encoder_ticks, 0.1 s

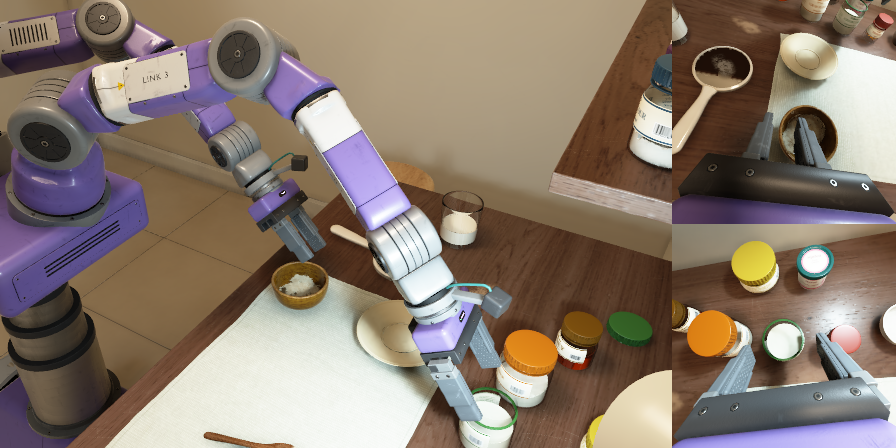R joints 61 47 -45 73 67 26 136, 71 -833 105, 3 -54 -84, -100 -5 0, 86. L joints -44 90 29 72 109 -8 20, 240 -473 74, -5 -72 -69, -100 2 5, 31. Torso joints 204. Camera -473 -918 717, 72 40 -57, 49 -87 2
2744,2579,1533,2875,2813,2346,3590,86,1549,3067,2382,2865,3292,1952,2275,31,204

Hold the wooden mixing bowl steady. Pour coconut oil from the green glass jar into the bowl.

2776,2642,1552,2811,2830,2337,3600,86,1549,3100,2390,2833,3286,1949,2261,31,204
